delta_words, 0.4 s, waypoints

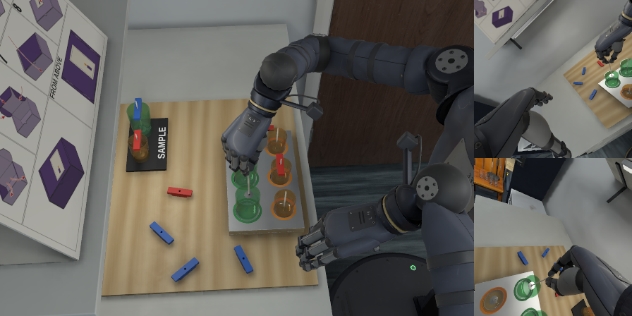R 20 931 639, -1 100 -2, -64 -2 -77, 0, tips 15 40 125, 16 55 126, 6 44 73, -10 40 65, -22 39 58. L 163 796 391, 0 100 0, 100 0 1, 96, tips 15 12 123, 21 -106 124, 4 -106 125, -13 -107 122, -28 -104 102. Camera 1140, 0 81 58, 100 0 0

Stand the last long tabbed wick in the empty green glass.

R down 58 away 1 tipnear 1 tipleft 1t500501499i500498499m500500500r500500500l500500500 L away 1
